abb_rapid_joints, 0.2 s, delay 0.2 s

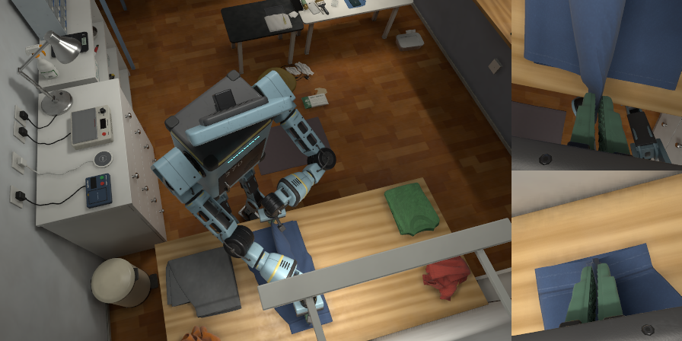R joints 67 0 -34 29 6 -65 53, 689 -217 874, 43 -25 -87, -51 -86 0, 5. L joints 67 7 -83 107 61 -101 64, 296 -39 926, 0 1 -100, -51 -86 -1, 6. Torso joints 516. Base. Camera 589 -416 2414, -31 30 -90, 70 71 -1
T_ROB_R: MoveAbsJ [67.3,-0.2,-34.4,28.6,5.7,-64.7,53.1], vmax, fine, tool0;
T_ROB_R: g_MoveTo 5.0;
T_ROB_L: MoveAbsJ [67.4,7.4,-83.2,106.7,61.5,-100.8,63.9], vmax, fine, tool0;
T_ROB_L: g_MoveTo 6.2;
Set_torso [516.5];
Set_base [0.0,0.0,0.0];

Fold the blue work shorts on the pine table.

T_ROB_R: MoveAbsJ [66.9,0.1,-34.4,28.7,5.7,-64.2,53.0], vmax, fine, tool0;
T_ROB_R: g_MoveTo 1.6;
T_ROB_L: MoveAbsJ [66.9,5.9,-83.9,105.1,60.7,-100.2,64.0], vmax, fine, tool0;
T_ROB_L: g_MoveTo 7.3;
